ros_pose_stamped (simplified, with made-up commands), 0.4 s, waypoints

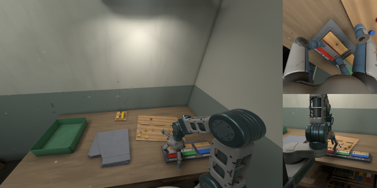R 371 -122 59, 1 -1 -100, 0 -100 1, 62, tips 0 -40 156, 97 0 156, 0 42 157, -97 0 156. Base. Camera 30 152 773, 85 -10 -52, -12 -99 0
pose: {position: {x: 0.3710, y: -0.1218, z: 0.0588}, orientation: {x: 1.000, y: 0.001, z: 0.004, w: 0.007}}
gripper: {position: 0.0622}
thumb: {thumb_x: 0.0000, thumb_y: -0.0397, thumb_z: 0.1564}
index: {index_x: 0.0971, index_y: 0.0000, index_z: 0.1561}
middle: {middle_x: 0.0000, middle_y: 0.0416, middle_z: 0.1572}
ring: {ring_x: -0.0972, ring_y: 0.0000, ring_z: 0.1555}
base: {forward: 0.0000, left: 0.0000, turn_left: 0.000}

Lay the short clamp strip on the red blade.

pose: {position: {x: 0.3707, y: -0.1219, z: 0.0713}, orientation: {x: 1.000, y: 0.001, z: 0.003, w: 0.008}}
gripper: {position: 0.0476}
thumb: {thumb_x: 0.0000, thumb_y: -0.0262, thumb_z: 0.1526}
index: {index_x: 0.0970, index_y: 0.0000, index_z: 0.1562}
middle: {middle_x: 0.0000, middle_y: 0.0191, middle_z: 0.1499}
ring: {ring_x: -0.0981, ring_y: 0.0000, ring_z: 0.1555}
